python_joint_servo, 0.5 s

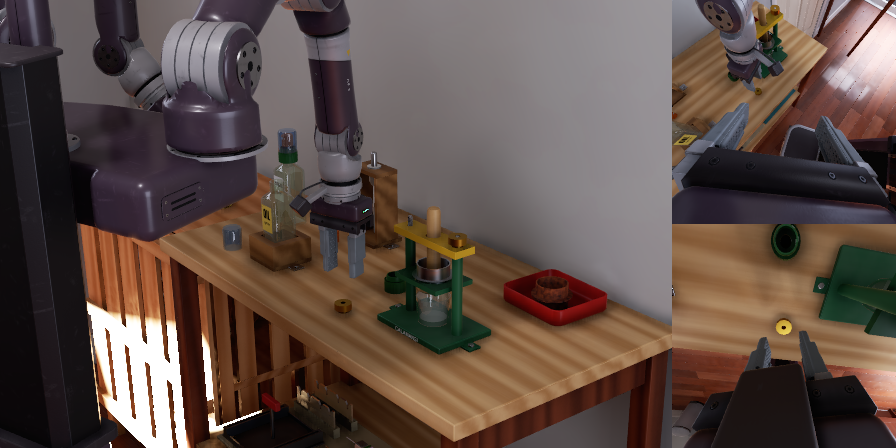R joints -9 50 42 78 1 9 10, 423 -132 83, 2 0 -100, -4 -100 -1, 42. L joints -11 2 55 125 117 44 -8, 281 8 285, 17 -66 -73, -98 -18 -7, 94. Torso joints 941. Base. Camera -990 -1099 813, 77 53 -36, 56 -83 -3
right.servo_j([-0.154, 0.870, 0.730, 1.362, 0.012, 0.161, 0.180])
right.gripper.move(0.042)
left.servo_j([-0.184, 0.030, 0.961, 2.179, 2.042, 0.762, -0.141])
left.gripper.move(0.094)
torso.move(0.941)
base.move(0.000, 0.000, 0.000)

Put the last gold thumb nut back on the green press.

right.servo_j([-0.155, 0.957, 0.731, 1.296, -0.016, 0.133, 0.035])
left.servo_j([-0.183, 0.032, 0.961, 2.178, 2.041, 0.763, -0.140])
